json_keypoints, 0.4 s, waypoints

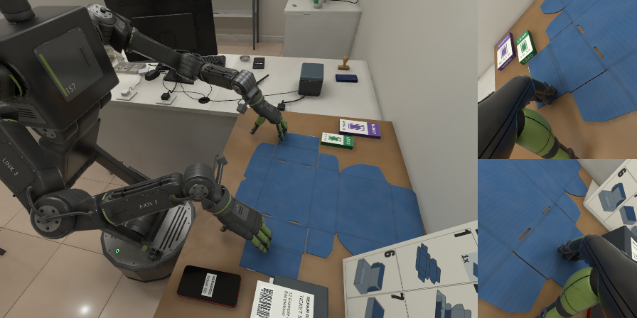R 623 -229 22, -7 -5 -100, 100 0 -7, 96, tips 15 -12 123, 21 106 124, 5 101 126, -13 107 122, -28 104 102. L 619 184 20, -8 5 -100, -100 1 8, 96, tips 15 12 123, 21 -105 125, 4 -93 126, -13 -107 122, -28 -104 102. Base. Camera 708 -509 609, -20 67 -72, 97 24 -6
{"right": {"points": [631.6, -222.6, 141.4, 565.2, -228.3, 26.0, 680.9, -228.7, 17.7], "thumb": [15.0, -12.3, 123.0], "index": [21.1, 105.7, 124.2], "middle": [4.6, 101.1, 126.3], "ring": [-12.5, 106.8, 121.6], "little": [-28.2, 104.4, 102.2]}, "left": {"points": [629.3, 178.1, 139.1, 561.7, 184.1, 24.5, 677.1, 183.5, 14.9], "thumb": [15.0, 12.2, 123.0], "index": [20.7, -104.6, 124.6], "middle": [3.6, -92.7, 125.7], "ring": [-12.6, -106.9, 121.5], "little": [-28.2, -104.4, 102.2]}, "base": [0.0, 0.0, 0.000]}

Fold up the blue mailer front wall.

{"right": {"points": [688.1, -233.3, 138.4, 620.8, -238.9, 23.5, 736.4, -239.4, 14.3], "thumb": [14.9, -11.9, 123.1], "index": [21.1, 105.6, 124.2], "middle": [3.2, 109.1, 124.9], "ring": [-12.6, 106.7, 121.6], "little": [-28.2, 104.3, 102.2]}, "left": {"points": [685.5, 173.0, 137.3, 618.1, 179.2, 22.5, 733.7, 178.3, 13.2], "thumb": [15.0, 11.9, 123.1], "index": [21.5, -106.6, 123.6], "middle": [4.3, -110.5, 124.7]}, "base": [0.1, 0.1, 0.000]}
